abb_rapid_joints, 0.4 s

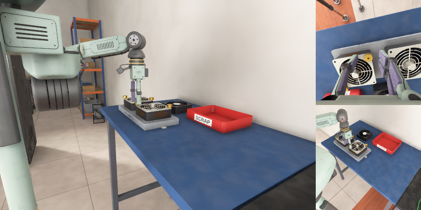R joints -79 103 67 129 65 99 152, 555 65 95, -1 -1 -100, 45 90 -1, 56. Torso joints 577. Base. Camera 95 -542 255, 68 70 -24, 72 -69 1
MoveAbsJ [-78.9,102.7,67.0,128.7,64.8,99.1,152.0], vmax, fine, tool0;
g_MoveTo 56.1;
Set_torso [577.4];
Set_base [0.0,0.0,0.0];

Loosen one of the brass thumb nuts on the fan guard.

MoveAbsJ [-78.9,102.4,67.8,129.5,66.0,98.6,151.6], vmax, fine, tool0;
g_MoveTo 32.3;
Set_base [0.0,0.2,0.0];
